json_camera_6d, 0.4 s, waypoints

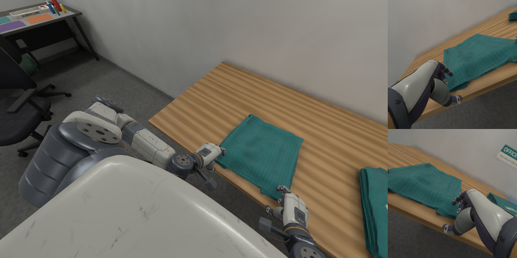R 286 249 521, -2 21 98, 59 -79 18, 39, tips 15 9 124, 15 84 125, 6 43 74, -10 40 66, -22 39 60. L 102 134 606, 39 47 79, -58 79 -19, 40, tips 15 -9 124, 15 -84 125, 6 -43 75, -10 -40 66, -21 -39 60. Base. Head 39 54. Camera 610, 0 -58 -81
{"right": {"position": [0.286, 0.249, 0.521], "rotation": [-0.809, -0.577, 0.111, 0.587, -0.788, 0.184], "gripper": 0.039, "thumb": [0.015, 0.009, 0.124], "index": [0.015, 0.084, 0.125], "middle": [0.006, 0.043, 0.074], "ring": [-0.010, 0.040, 0.066], "little": [-0.022, 0.039, 0.060]}, "left": {"position": [0.102, 0.134, 0.606], "rotation": [0.714, 0.387, -0.583, -0.582, 0.791, -0.188], "gripper": 0.040, "thumb": [0.015, -0.009, 0.124], "index": [0.015, -0.084, 0.125], "middle": [0.006, -0.043, 0.075], "ring": [-0.010, -0.040, 0.066], "little": [-0.021, -0.039, 0.060]}, "base": [0.000, 0.000, 0.000], "head": [0.677, 0.947]}

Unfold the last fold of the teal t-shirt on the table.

{"right": {"position": [0.285, 0.251, 0.522], "rotation": [-0.810, -0.576, 0.111, 0.586, -0.789, 0.184], "gripper": 0.039, "thumb": [0.015, 0.009, 0.124], "index": [0.015, 0.084, 0.125], "middle": [0.006, 0.043, 0.074], "ring": [-0.010, 0.040, 0.066], "little": [-0.021, 0.039, 0.060]}, "left": {"position": [0.101, 0.136, 0.606], "rotation": [0.714, 0.388, -0.582, -0.582, 0.791, -0.187], "gripper": 0.039, "thumb": [0.015, -0.009, 0.124], "index": [0.015, -0.084, 0.125], "middle": [0.006, -0.043, 0.074], "ring": [-0.010, -0.040, 0.066], "little": [-0.021, -0.039, 0.060]}, "base": [0.000, 0.000, 0.000], "head": [0.677, 0.947]}
